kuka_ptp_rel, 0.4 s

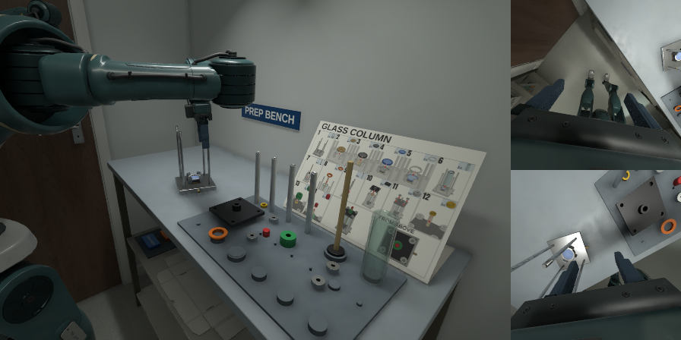R joints 90 67 -86 109 -92 94 -81, 432 -327 199, 3 -4 -100, -84 -55 0, 67. L joints 109 39 -83 108 -70 103 -107, 393 137 338, 0 0 -100, 0 -100 0, 110. Torso joints 492. Base. Camera -298 -676 412, 91 22 -36, 25 -97 3

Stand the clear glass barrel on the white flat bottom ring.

R: PTP_REL {A1 0.79, A2 14.56, A3 2.54, A4 3.33, A5 -0.64, A6 2.66, A7 -8.62}
